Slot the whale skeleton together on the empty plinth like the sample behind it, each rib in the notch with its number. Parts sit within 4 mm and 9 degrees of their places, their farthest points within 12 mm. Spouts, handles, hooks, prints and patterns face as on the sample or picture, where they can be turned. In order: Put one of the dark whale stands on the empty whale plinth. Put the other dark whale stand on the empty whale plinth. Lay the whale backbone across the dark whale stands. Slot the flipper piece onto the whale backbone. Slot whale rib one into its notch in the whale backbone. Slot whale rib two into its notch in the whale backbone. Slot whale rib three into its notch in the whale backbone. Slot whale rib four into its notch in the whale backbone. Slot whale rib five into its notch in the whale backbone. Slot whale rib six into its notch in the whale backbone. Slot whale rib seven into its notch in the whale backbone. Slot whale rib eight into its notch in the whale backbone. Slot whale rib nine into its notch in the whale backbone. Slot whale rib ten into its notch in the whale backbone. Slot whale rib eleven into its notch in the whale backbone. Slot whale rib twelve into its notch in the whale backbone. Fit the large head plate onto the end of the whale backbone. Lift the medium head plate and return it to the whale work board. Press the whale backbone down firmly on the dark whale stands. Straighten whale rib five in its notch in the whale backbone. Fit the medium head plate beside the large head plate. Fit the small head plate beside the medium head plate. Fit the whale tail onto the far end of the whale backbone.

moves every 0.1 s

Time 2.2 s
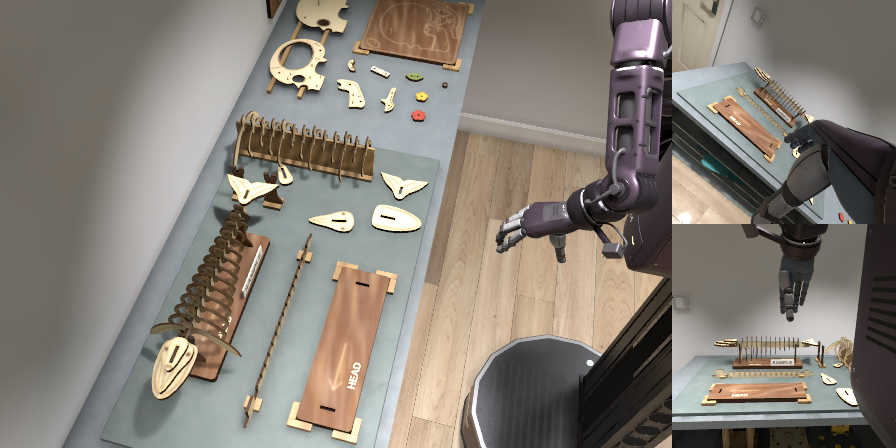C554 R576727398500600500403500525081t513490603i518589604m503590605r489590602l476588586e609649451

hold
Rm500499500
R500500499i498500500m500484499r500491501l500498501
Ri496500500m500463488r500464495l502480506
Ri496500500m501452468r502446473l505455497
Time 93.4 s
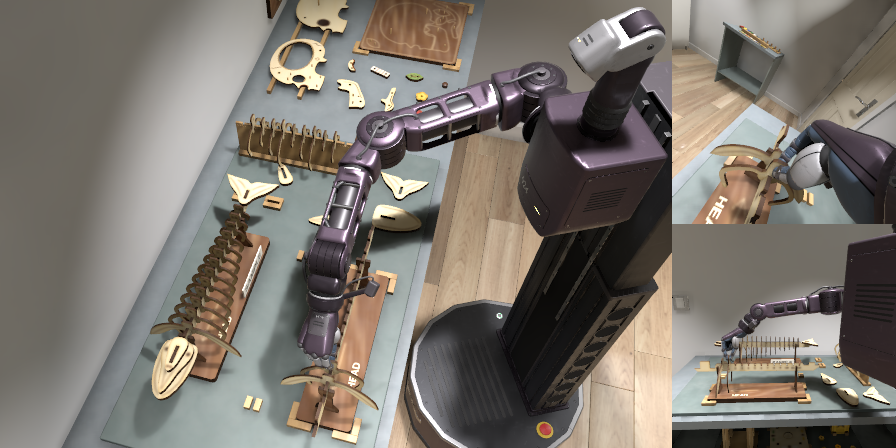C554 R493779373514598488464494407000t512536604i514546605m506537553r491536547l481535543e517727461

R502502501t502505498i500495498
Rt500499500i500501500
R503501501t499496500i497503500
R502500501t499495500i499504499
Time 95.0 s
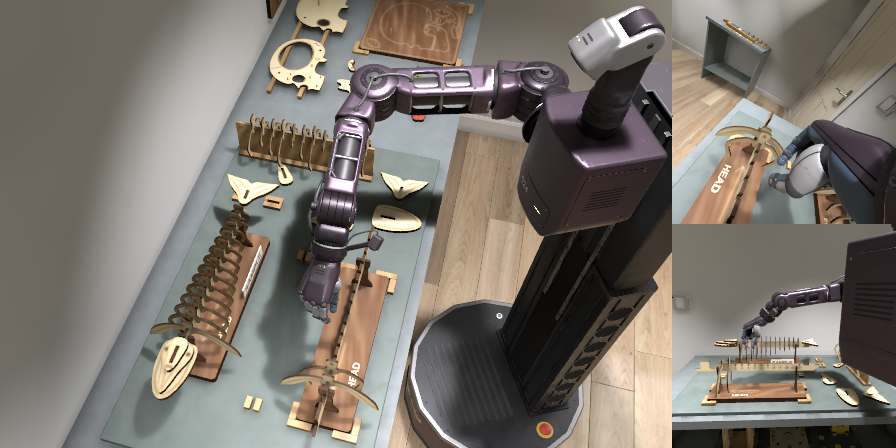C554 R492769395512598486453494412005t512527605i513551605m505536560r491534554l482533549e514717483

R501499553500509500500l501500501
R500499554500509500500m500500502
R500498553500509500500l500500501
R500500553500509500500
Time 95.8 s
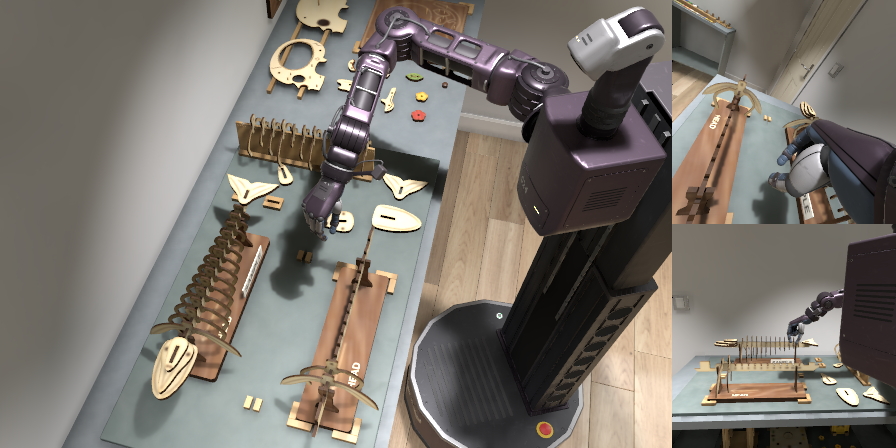C554 R491769440507598482432492427004t513527605i513551605m505536562r491534555l482533550e528715524

R500500553500509500500
R500499553500509500500
R498499553500510500500
R495500551500512500500
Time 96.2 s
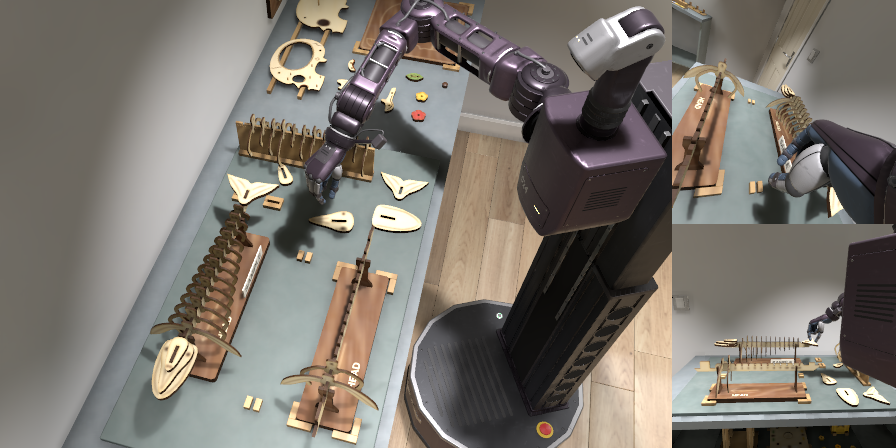C554 R490768463504598481422491438004t513527605i513551605m505536562r491534555l482533550e542716539

R492501551500514500500
R490501551501516500500
R487501549501518500500
R485502547500519500500
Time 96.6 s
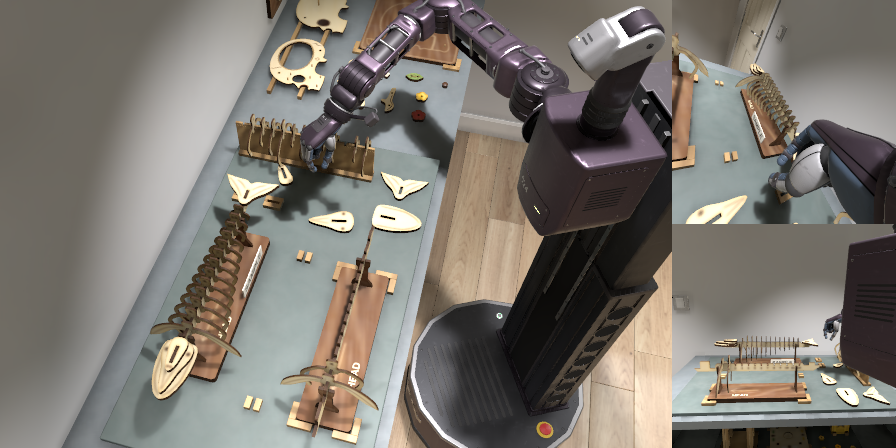C554 R486769484500598480410491458004t513527605i513551605m505536562r491534555l482533550e554716547

R483502542500519500500
R482502539501519500500
R482502538501519500500
R482502538500519500500
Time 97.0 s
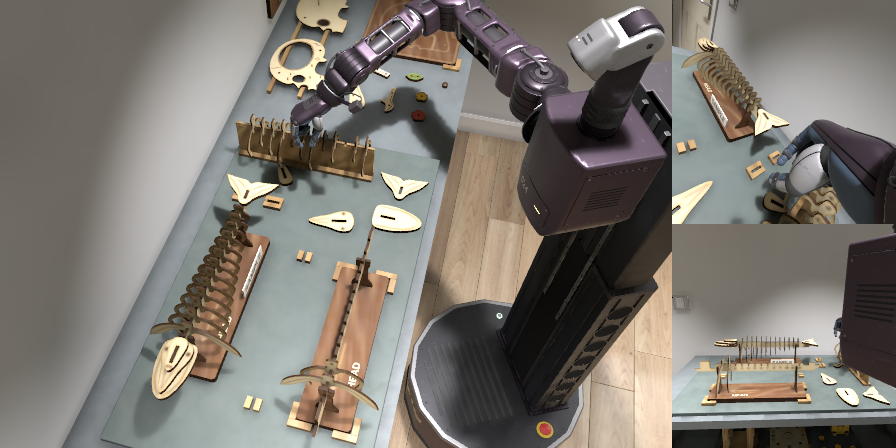C554 R478770501495598481402491484004t513527605i513551605m505536562r491534555l482533550e558717549

R482502539500520500500
R482502538501520501500e500498501
R482502538501520501500e497497500
R482503537501519500500
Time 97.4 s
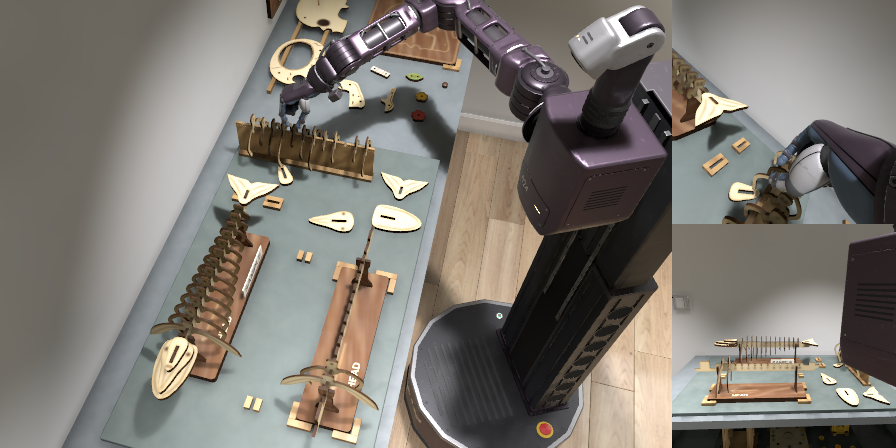C554 R470771518489598483401491513004t513527605i513551605m505536562r491534555l482533550e558716549

R484506535500518500500
R486510531500516500500
R491518519501510500500
R496523507501504500500
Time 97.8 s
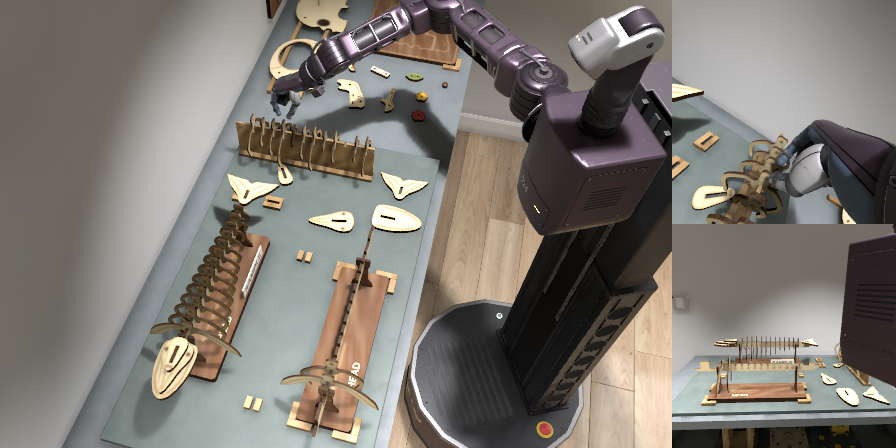C554 R465777529487598486405492531004t513527605i513551605m505536562r491534555l482533550e555717548

R499522500
R501516499
R502509499
R501502499
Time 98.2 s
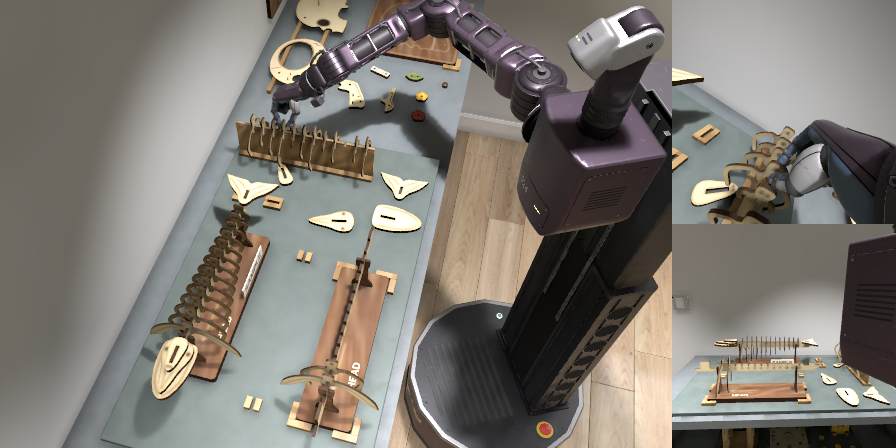C554 R465783529487598486405492531004t513527605i513551605m505536562r491534555l482533550e554719547

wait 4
R500499498
hold
hold
hold
R500500500t500506500i500497501
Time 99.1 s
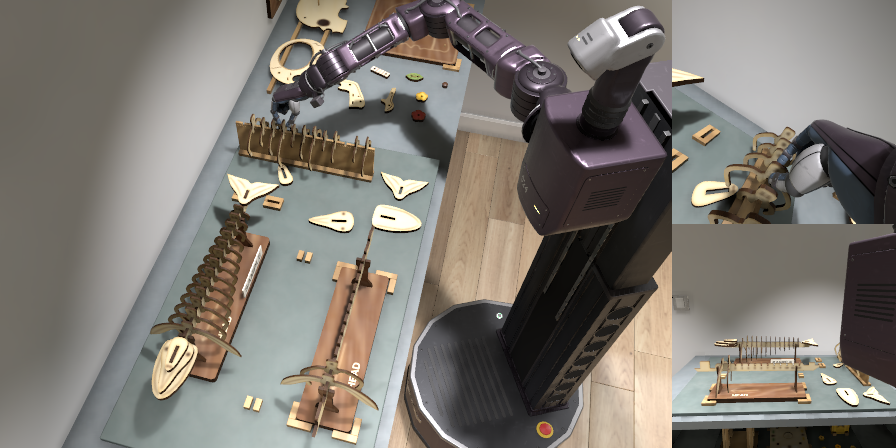C554 R464783529487598486405491531004t513527605i513551605m505536562r491534555l482533550e553719547

hold
R500500500t500506499i500496500
Rt500506499i501493499
Rt500505500
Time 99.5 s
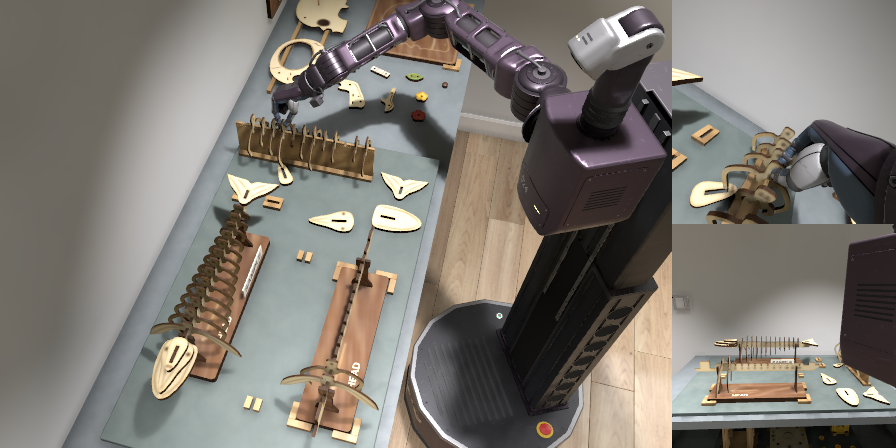C554 R464783529487598486405492531000t513533604i513548606m505536562r491534555l482533550e553719547

Rt500501499i500498499
Rt501506498i501494498m500500499r500500499l501500499
R501499499t502510495i502490496m500500497r500500497l501500498
R500494499t501511496i502489496
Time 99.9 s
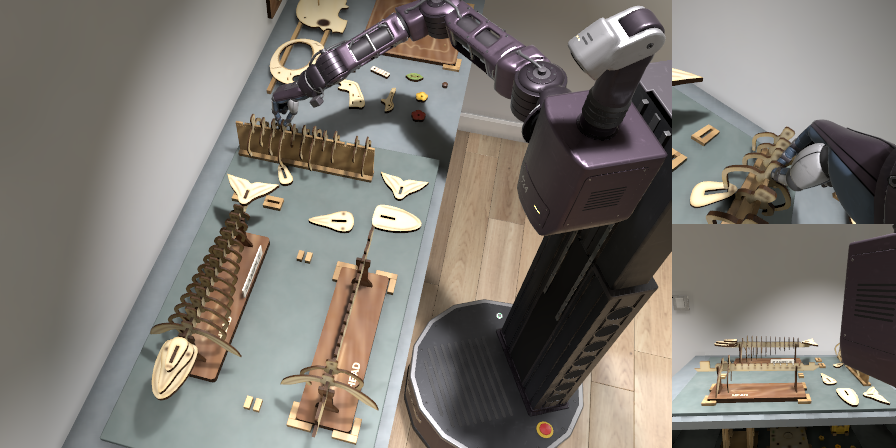C554 R464783529487598486405492531000t513534604i514546605m505536561r491534554l482533549e553719547

R500487499t501511496i502489496m500500497l501500498
R501478499m500500497r500500498l501500498
R501469499r500500498
R501460499m500500497r500500498l500500498
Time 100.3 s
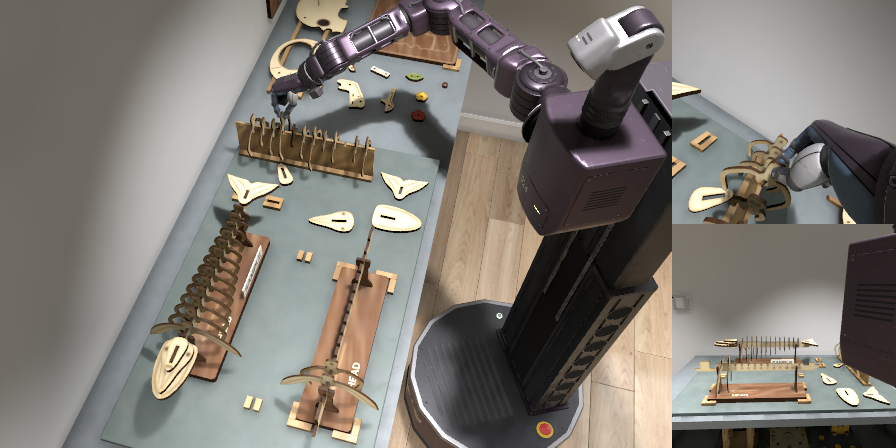C554 R464775529487598486405491531000t513534604i514546605m505536557r491534552l483533547e555717548

R501453498
R502450495500499500500m500500497r500500498l500500498
R505452491500496500500
R511465479500490500500
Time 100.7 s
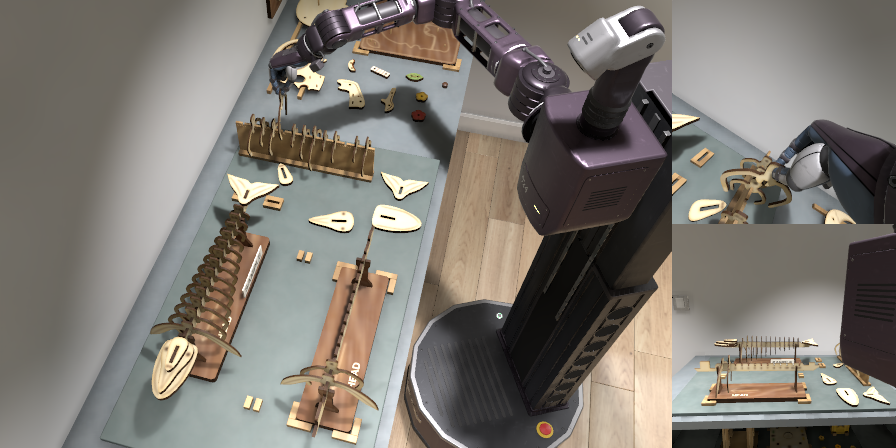C554 R465755527487598486405491529000t512534604i514546606m505536554r492534550l482533545e558714549

R516481468500485500500t503510496m500501499r500501498l500501499
R518493462500482500500
R518498461500481500500
R518500460500481500500
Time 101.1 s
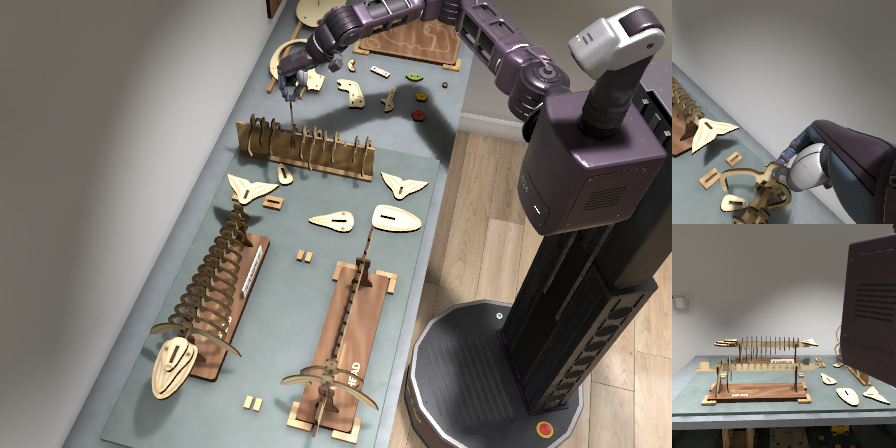C554 R472750513490598483401491505000t512534604i514546606m505537553r492535548l482534544e560713550

R519500460500481500500
R519499460499481500500m500501499r500501499l500501499
R519499459499480500500
R518500460500481500500
